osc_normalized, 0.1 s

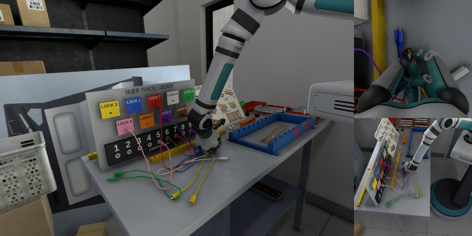R 522 318 13, 50 -38 -78, -62 47 -63, 24, tips 0 16 122, 15 -5 147, -15 -20 76, 12 -15 99, -15 -5 146. Base. Camera -194 640 386, 94 -23 -27, -25 -97 -7

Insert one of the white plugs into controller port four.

[0.000, 0.000, 0.000, 0.000, 0.000, 0.000, 0.61, 0.000, 0.000, 0.000, -0.006, -0.007, 0.000, 0.000, 0.000, 0.000, 0.000, 0.000, 0.000, 0.000, 0.000, 0.000, 0.000, 0.000, 0.000]
